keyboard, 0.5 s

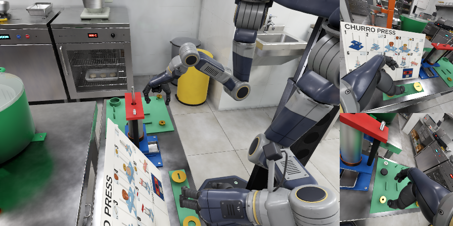R -33 500 773, 0 100 -4, -98 1 20, 65, tips 15 7 124, 23 87 125, 6 87 125, -10 40 66, -21 40 59. L 91 451 315, -20 67 72, 96 0 27, 59, tips 15 -9 124, 23 -84 125, 6 -84 125, -10 -41 66, -21 -39 60. Base. Camera 643, 2 59 81, 100 -4 0

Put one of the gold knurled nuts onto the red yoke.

R> d18 f67 w8 i2 e3 x1 L> x1
